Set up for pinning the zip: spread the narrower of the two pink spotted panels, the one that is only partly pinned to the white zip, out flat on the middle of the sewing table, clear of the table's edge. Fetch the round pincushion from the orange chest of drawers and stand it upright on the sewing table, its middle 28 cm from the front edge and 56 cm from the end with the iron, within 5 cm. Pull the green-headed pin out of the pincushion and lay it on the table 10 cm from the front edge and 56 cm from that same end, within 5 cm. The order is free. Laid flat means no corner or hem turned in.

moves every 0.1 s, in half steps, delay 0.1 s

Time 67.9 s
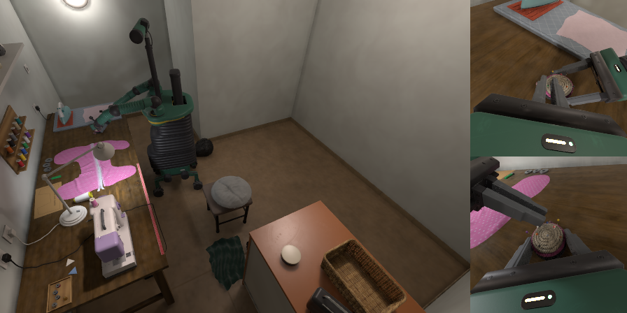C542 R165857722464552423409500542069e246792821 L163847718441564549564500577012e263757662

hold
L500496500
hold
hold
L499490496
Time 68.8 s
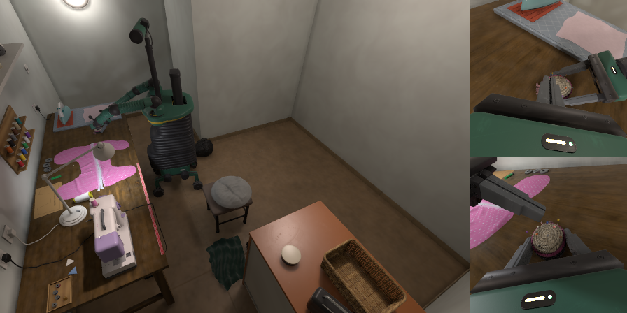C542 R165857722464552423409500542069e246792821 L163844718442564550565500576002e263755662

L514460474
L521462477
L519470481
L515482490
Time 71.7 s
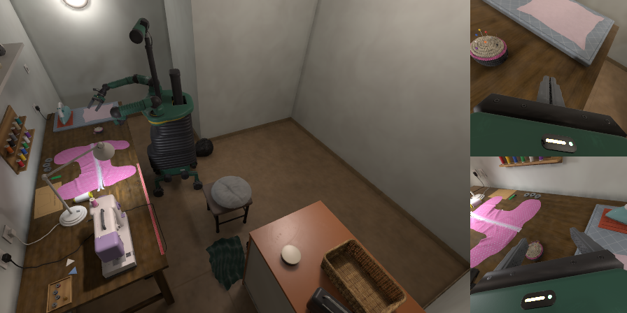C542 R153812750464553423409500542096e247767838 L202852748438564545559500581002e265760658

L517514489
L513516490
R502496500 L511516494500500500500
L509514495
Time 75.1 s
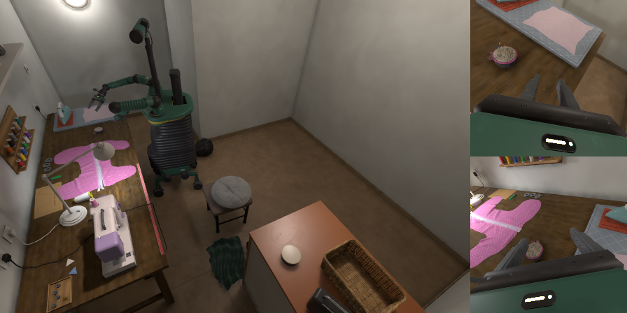C542 R154813750464553423409500542096e248767838 L212833741438565545559500581040e271742649

hold
hold
hold
hold
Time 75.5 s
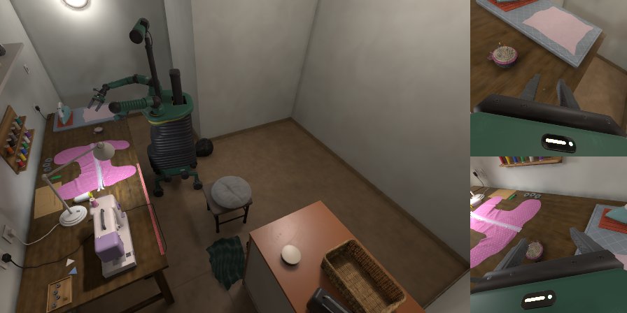C542 R154813750464553423409500542096e248767838 L212833741438565545559500581040e271742649

done
